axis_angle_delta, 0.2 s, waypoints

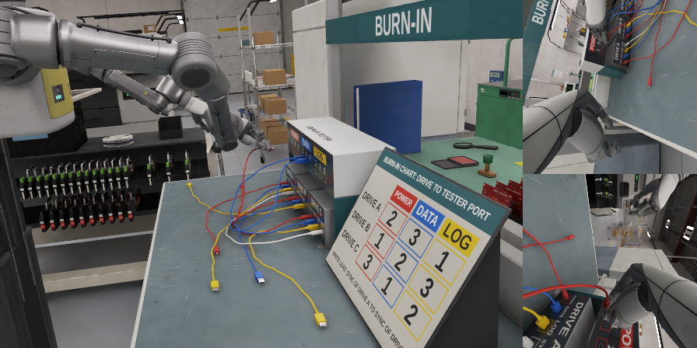R 676 262 187, 81 3 -58, 0 100 4, 0, tips 17 41 134, 17 63 137, 7 49 67, -11 46 60. L 509 588 206, 34 46 -82, -80 59 0, 15, tips 15 -29 134, 17 -72 135, 7 -47 80, -11 -43 71. Base. Camera 458 -1206 523, 12 95 -28, 99 -15 -7

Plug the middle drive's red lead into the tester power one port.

right position: 2.6 0.6 -0.5; rotation: 0.14 -0.73 0.67 5.9; thumb: 0.6 2.4 -1.0; index: 0.5 -2.8 -1.2; middle: 0.0 -0.1 0.1; ring: 0.0 -0.1 0.0
left position: 0.0 0.0 0.0; gripper: 1.5; thumb: 0.0 0.0 0.0; index: 0.0 -0.1 0.0; middle: 0.0 0.0 0.0; ring: 0.0 0.0 -0.1
base: 0.0 0.0 0.0
